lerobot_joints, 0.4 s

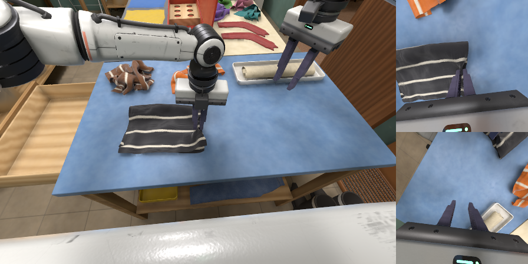R joints 94 49 -81 86 92 -101 -83, 514 -298 937, 0 0 -100, 86 51 0, 40. L joints 97 1 -106 78 100 -79 70, 456 -35 824, 0 5 -100, -9 -99 -5, 8. Torso joints 295. Base. Head -5 56. Camera 141 -6 1252, 56 -5 -83, -9 -100 0
{"right_j1.pos": 93.5, "right_j2.pos": 48.7, "right_j3.pos": -81.4, "right_j4.pos": 85.9, "right_j5.pos": 91.5, "right_j6.pos": -101.3, "right_j7.pos": -82.9, "right_grip.pos": 31, "left_j1.pos": 97.1, "left_j2.pos": 0.9, "left_j3.pos": -106.5, "left_j4.pos": 77.7, "left_j5.pos": 99.8, "left_j6.pos": -78.6, "left_j7.pos": 69.5, "left_grip.pos": 6, "t1.pos": 295.2, "forward.pos": 0.0, "left.pos": 0.0, "turn_left.pos": 0.0, "pan.pos": -5.0, "tilt.pos": 56.0}

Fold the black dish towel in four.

{"right_j1.pos": 93.5, "right_j2.pos": 48.7, "right_j3.pos": -81.4, "right_j4.pos": 85.9, "right_j5.pos": 91.6, "right_j6.pos": -101.3, "right_j7.pos": -82.9, "right_grip.pos": 31, "left_j1.pos": 96.9, "left_j2.pos": 0.9, "left_j3.pos": -106.3, "left_j4.pos": 77.6, "left_j5.pos": 99.7, "left_j6.pos": -78.4, "left_j7.pos": 69.5, "left_grip.pos": 27, "t1.pos": 295.2, "forward.pos": 0.0, "left.pos": 0.0, "turn_left.pos": 0.0, "pan.pos": -5.0, "tilt.pos": 55.9}
